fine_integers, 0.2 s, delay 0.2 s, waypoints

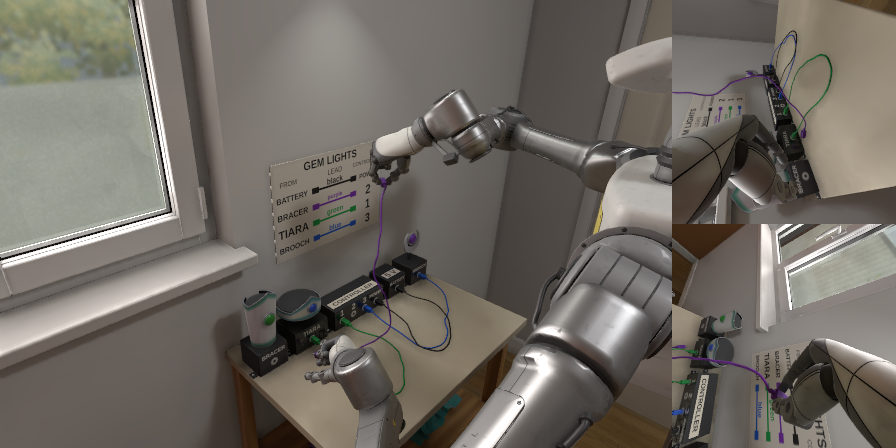R 590 -69 453, 41 -37 -84, 74 66 7, 1, tips 17 38 133, 18 61 134, 7 49 67, -11 47 60. L 547 234 121, 77 17 -61, -21 98 0, 16, tips 15 -28 134, 16 -74 135, 7 -47 80, -11 -43 71. Base. Camera 68 752 777, 58 -71 -41, -78 -63 -1
59047,-6945,45342,10783,23413,-2285,78,1660,3802,13289,1776,6123,13396,704,4877,6745,-1108,4652,5995,54679,23359,12080,-2344,22229,1153,1572,1489,-2838,13441,1618,-7364,13517,683,-4697,8013,-1094,-4325,7108,0,0,0

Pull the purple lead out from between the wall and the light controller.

58135,-10011,41072,11409,23447,-2404,0,1362,6611,11986,2331,3202,11824,699,4886,6749,-1106,4658,5995,54682,23320,12082,-2214,22250,1061,1634,1546,-2838,13447,1586,-7339,13512,663,-4737,7990,-1095,-4319,7111,7,12,-3
